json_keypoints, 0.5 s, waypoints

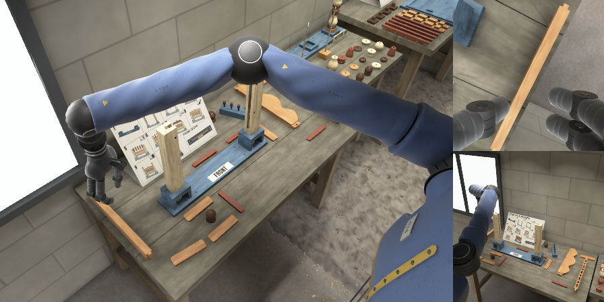R 981 16 933, -2 2 -100, -3 100 2, 38, tips 0 -31 177, 15 29 178, -15 29 178. Base. Camera 366 513 1889, 27 -62 -74, -91 -40 1
{"arm": {"points": [983.5, 13.6, 1053.3, 982.0, -13.1, 932.8, 980.2, 44.6, 933.9], "thumb": [0.0, -30.9, 176.7], "index": [15.2, 29.3, 178.2], "middle": [-15.2, 29.4, 177.9]}, "base": [0.0, 0.0, 0.000]}

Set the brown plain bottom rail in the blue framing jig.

{"arm": {"points": [992.2, 23.8, 914.8, 991.9, -7.1, 795.3, 1012.3, 47.2, 795.3], "thumb": [0.0, -30.8, 176.9], "index": [15.2, 29.7, 178.2], "middle": [-15.2, 29.1, 178.0]}}
